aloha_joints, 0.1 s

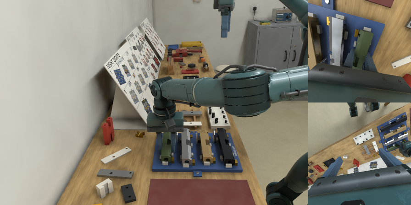R joints 130 33 -100 99 -55 97 -115, 398 -119 342, 0 0 -100, 0 100 0, 110. L joints 87 34 -103 77 -89 76 147, 541 202 23, -1 0 -100, 97 24 -1, 29. Torso joints 416. Base. Camera 323 894 510, 31 -86 -41, -95 -32 -6
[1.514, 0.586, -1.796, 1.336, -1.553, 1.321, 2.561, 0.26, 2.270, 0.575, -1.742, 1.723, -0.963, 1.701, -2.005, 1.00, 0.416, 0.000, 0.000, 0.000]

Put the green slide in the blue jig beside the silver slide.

[1.512, 0.584, -1.798, 1.339, -1.562, 1.312, 2.578, 0.40, 2.270, 0.575, -1.742, 1.722, -0.963, 1.701, -2.005, 1.00, 0.416, 0.000, 0.000, 0.000]
